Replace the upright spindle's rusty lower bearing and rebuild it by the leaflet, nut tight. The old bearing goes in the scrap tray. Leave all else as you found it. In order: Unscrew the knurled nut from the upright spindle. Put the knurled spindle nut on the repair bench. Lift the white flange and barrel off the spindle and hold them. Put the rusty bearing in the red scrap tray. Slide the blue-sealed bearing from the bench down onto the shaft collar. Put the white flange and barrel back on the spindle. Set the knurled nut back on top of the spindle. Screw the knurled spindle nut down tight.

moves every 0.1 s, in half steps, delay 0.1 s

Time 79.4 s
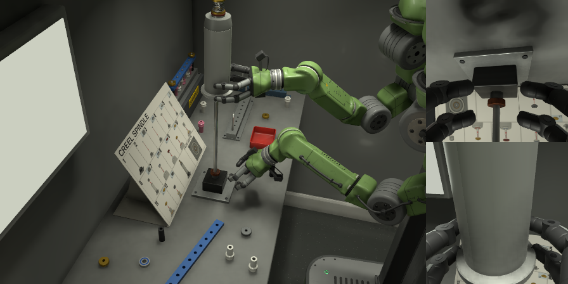C538 R502656528400509500500500600065t518457646i518539646m482548646r482449646e625694546 L518739521440575527458500409045t518530631i518469630m482469630r482530630e615703456

hold
hold
hold
R503496512500502500500 L484500509
R503496527500506500500 L462504518
R499496544500510500500 L443506526
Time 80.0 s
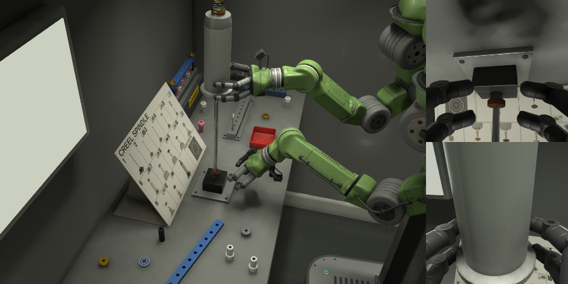C538 R501656530400509502502500600065t518457646i518538646m482548646r482449646e625694546 L515739522440575527458500409045t518530631i518469630m482469630r482530630e612703459

R496498558500512500500 L435506531
R498496572501516502500 L441504529e447488535
R501496586501520502500 L453500522e458486528
R505494595500522500500 L462498518e464490523
R508494598500522500500 L471498514e469492519
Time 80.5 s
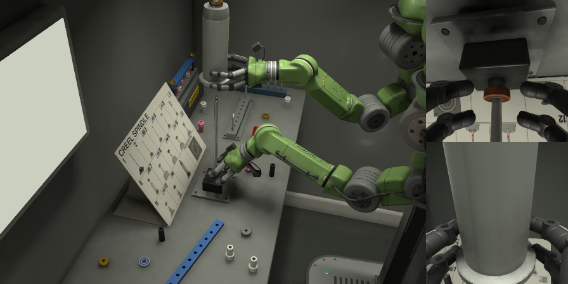C538 R500657550402509516516499599065t518457646i518539646m482548646r482449646e625694548 L500741529441576527459500409045t518530631i518469630m482469630r482530630e599701468

R512494601500522500500 L483498507
R513496600501524502500
R517496593501522502500 L502498499
R520494585500520500500
R519494572500518500500
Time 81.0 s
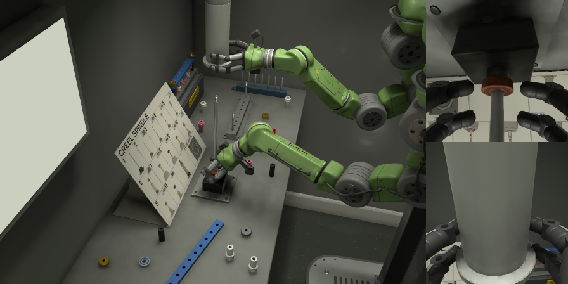C538 R503656577407509534535500594065t518457646i518539646m482548646r482449646e625694551 L496741531440576527458500409045t518530631i518469630m482469630r482530630e597700469

R515496557501514502500
R512496540501510502500
R510496528500508500500
R508496514
hold
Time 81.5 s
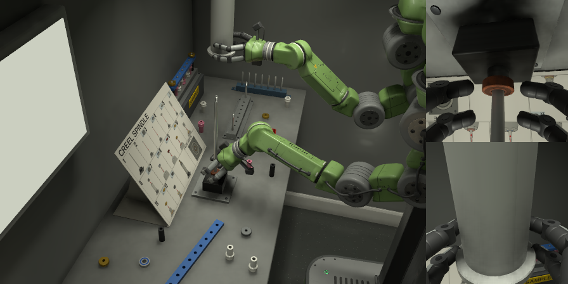C538 R506656590411509544544500590065t518457646i518539646m482548646r482449646e625695552 L496741531440576527458500409045t518530631i518469630m482469630r482530630e597700469

R503496497
hold
hold
hold
R503494497
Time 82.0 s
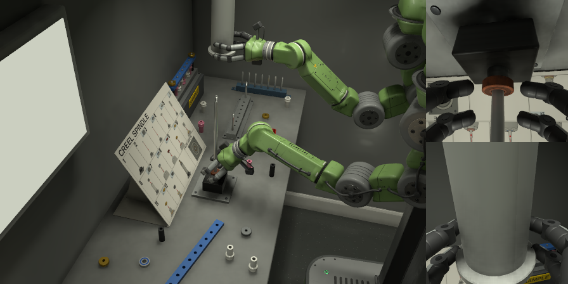C538 R506656590411509544544500590065t518457646i518539646m482548646r482449646e625695552 L496741531440576527458500409045t518530631i518469630m482469630r482530630e597700469

hold
hold
hold
R503496497 Lt500493499i500505500m500505500r500495500
Lt500488499i500511500m500511500r500489500
Lt500488499i500511500m500512500r500488500
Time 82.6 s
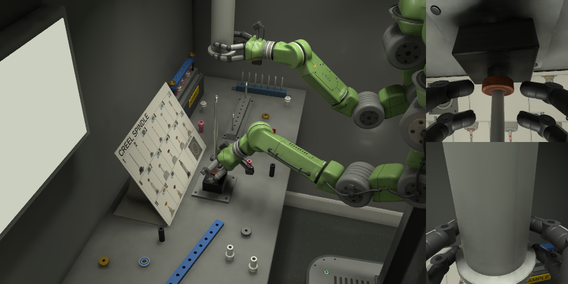C538 R506656590411509544544500590065t518457646i518539646m482548646r482449646e625694552 L496741531440576527458500409040t518527631i518471630m482472630r482528630e597700469

Lt500492500i500511500m500510500r500490500
Lt500506500i500499500m500505500r500495500
Lt500505499i500502499m500501499r500499499
Lt500500498i500507497m500504498r500496498
Lt500492497i500514495m500511495r500489495
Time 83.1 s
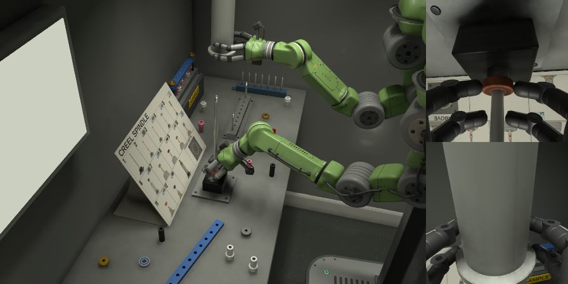C538 R506656590411509544544500590065t518457646i518539646m482548646r482449646e625694552 L496741531440576527458500409031t518525630i518478630m482482630r482517630e597700469

Lt500491496i500514494m500512494r500488494
Lt500490497i500514495m500510496r500489496
Li500515494
Lm500503500
hold
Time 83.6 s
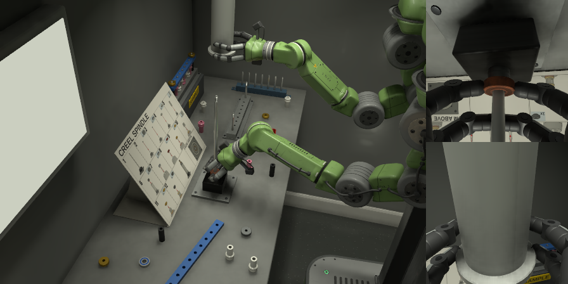C538 R506656590411509544544500590065t518457646i518539646m482548646r482449646e625694552 L496741531440575527458500409025t518522631i518481631m482493626r482506626e597700469

Li500514493r500498499
Lt501494497i500512495m500500501r500500501
Lt501495498i500509497m500498502r500503502
Lt500496498i500508497m500496502r500504502
Lt500497499i500506498m500496502r500504502
Lm500496502r500504502
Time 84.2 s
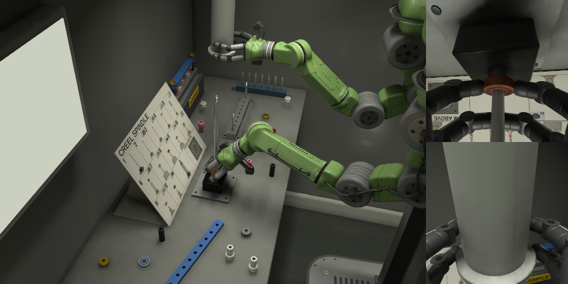C538 R506656590411509544544500590065t518457646i518539646m482548646r482449646e625694552 L496741531440576527458500409026t518523631i518481631m482491628r482509628e597700469

Lt500498499i500505498
Lt500497498i500506497r500501500
Lt500496498i500507497m500501499r500499499
Lt500494498i500510496m500503498r500496498
L501498497t500492497i500513494m500506496r500494496
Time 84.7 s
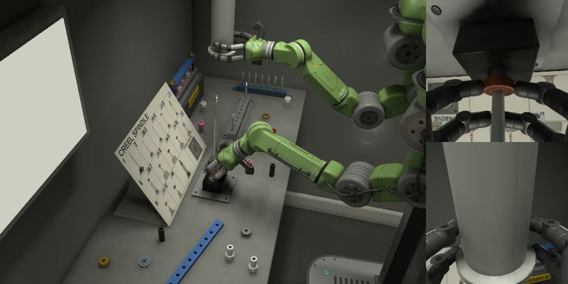C538 R506656590411509544544500590065t518457646i518539646m482548646r482449646e625694552 L496741531440576527458500409026t518523630i518480631m482489629r482510629e597700469

Lt500491496i500515493m500507496r500493496
Lt500492497i500514494m500505498r500496498
Lt500493497i500513494m500502500r500499500
L501496497t500494498i500511495m500499501r500501501
L501488497t500495498i500510496m500498501r500502501
L501474497t500496499i500508497m500496502r500503502
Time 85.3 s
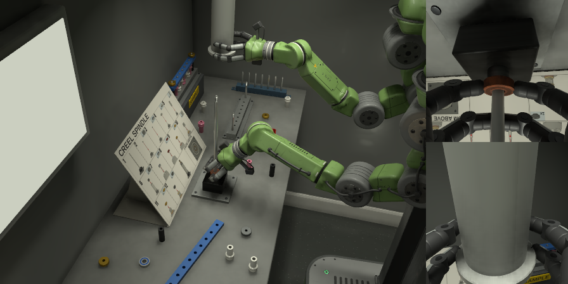C538 R506656590411509544544500590065t518457646i518539646m482548646r482449646e625694552 L496741531441576527459500409026t518522631i518481631m482493627r482507627e597700469

L501456497t500497499i500507498m500496502r500504502
L501442497t500498499i500506498m500496502r500504502
L501422497m500497501
L501404497r500502501
L501390497t500497499i500507497m500500499r500500499
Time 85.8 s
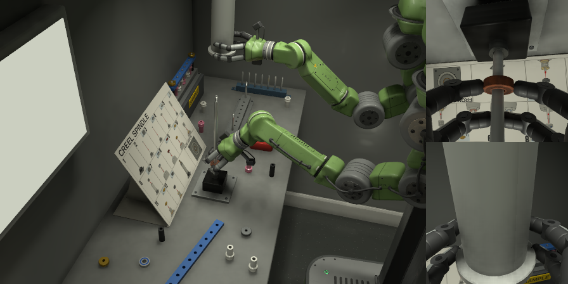C538 R506656590411509544544500590065t518457646i518539646m482548646r482449646e625694552 L496726530440575527458500409027t518523631i518480632m482488629r482511629e595695470

L501386497t500495498i500510496m500503499r500497499
L499382498t500493497i500512494m500505497r500495497
L501384497t500492496i500514493m500506497r500494497
L501382497t500493497
L501382497t500494497i501512494m500502500r500499500
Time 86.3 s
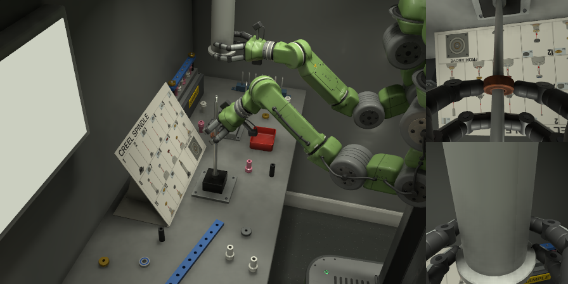C538 R506656590411509544544500590065t518457646i518539646m482548646r482449646e625694552 L496697530440575527458500409026t518522631i518480631m482492626r482507627e589684474

L501384497t500495498i501511495m500499501r500501501
L501384497i501510495m500498501r500502501
L501384497t500496498i501508496m500497501r500503501
L507388497t500497499i501507497m500496502r500504502
L539410499t500498499i501506498m500496502r500504502e494458518
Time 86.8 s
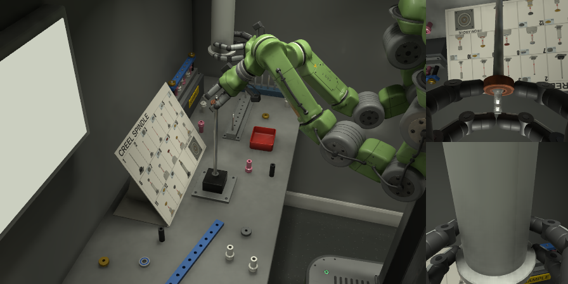C538 R506656590411509544544500590065t518457646i518539646m482548646r482449646e625694552 L496666530440575527459500409026t518523631i518481631m482491628r482509628e581667480

Re496500500 L572444502t500497499i501506498e513494516
L590486504500502500500t500496498i501507497m500499500r500501500
L591526501500506500500t500494497i501509496m500503499r500497499
L559568495500510500500t500493497i501510495m500505498r500495498
L518596491499514498500t500492496i501512494m500506497r500494497
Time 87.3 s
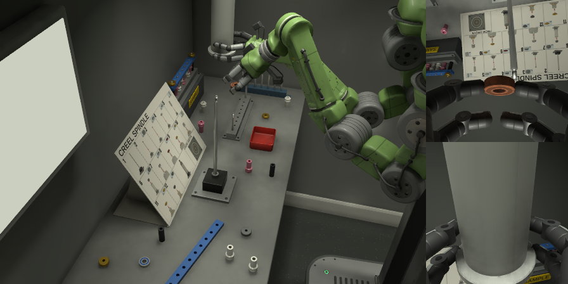C538 R506656590411509544544500590065t518457646i518539646m482548646r482449646e625695552 L515661531441575529456500410026t518523631i518481631m482489629r482511629e591674478

L491612489499514498500i501513494
L485612491499514498500t500493497i501512495m500502499r500498499
L493610499500516500500i501511495m500499500r500501500
R506494498 L503606512500516500500t500494498i501509496m500499501r500501501
L515598531500518500500t500495498i501508496m500497501r500503501
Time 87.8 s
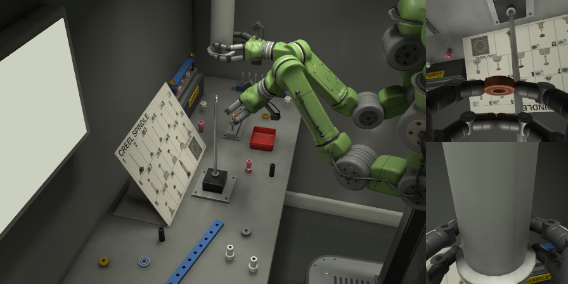C538 R506656590411509544544500590065t518457646i518539646m482548646r482449646e625695552 L513691531446576537444500417026t518523631i518481631m482492627r482507627e596693471

L525586550500518500500t500496498i501507497m500497502r500503502
L534574566500516500500i501506498m500496502r500504502
Ri500439469 L540564576501516502500t500497499i501505498
L544556581503516501500i501505498
L545554583502514499500t500496498i501507497m500500499r500500499
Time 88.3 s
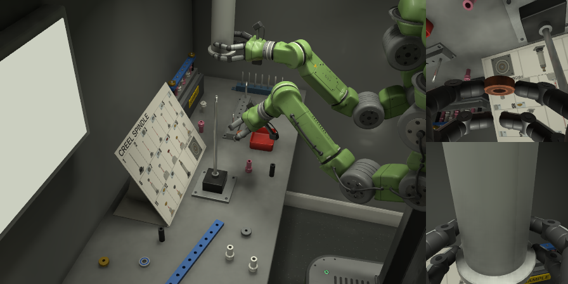C538 R506656590411509544544500590065t518457646i518539646m482548646r482449646e625695552 L521712548452576544432499427027t518524631i518481631m482488629r482511629e601700472

L545552583500514500500t500494497i501508496m500502499r500498499
L545552583500516500500t500493497i501510495m500504498r500496498
L545552583503516501500t500491496i501512494m500506497r500494497
L545552583503516501500i501513494m500506497r500494497
L547552582500516500500i501513494m500503498r500497498
